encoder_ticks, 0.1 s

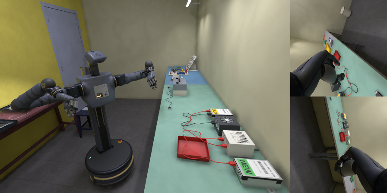R joints 87 86 -56 123 98 -70 -34, 454 -330 245, 48 -23 -84, 43 90 0, 0, tips 14 38 125, 17 49 125, 6 44 72, -10 40 65, -21 40 58. L joints 91 86 -60 123 99 -69 -34, 457 330 243, 48 23 -85, -44 90 -1, 17, tips 15 -25 124, 15 -69 126, 6 -43 74, -10 -40 66, -21 -39 59. Torso joints 586. Base. Camera 1306 -459 627, -73 58 -37, 64 77 -6
3039,3027,1416,3452,3168,1256,1659,0,14,38,125,17,49,125,6,44,72,-10,40,65,-21,40,58,3078,3026,1366,3446,3171,1268,1657,17,15,-25,124,15,-69,126,6,-43,74,-10,-40,66,-21,-39,59,586,0,0,2048

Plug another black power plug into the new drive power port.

3038,3022,1414,3448,3166,1256,1658,0,15,41,124,17,51,125,6,44,72,-10,41,65,-21,40,58,3076,3022,1364,3441,3169,1268,1656,16,15,-25,124,15,-69,126,6,-44,74,-10,-40,66,-22,-39,60,586,-8,0,2048
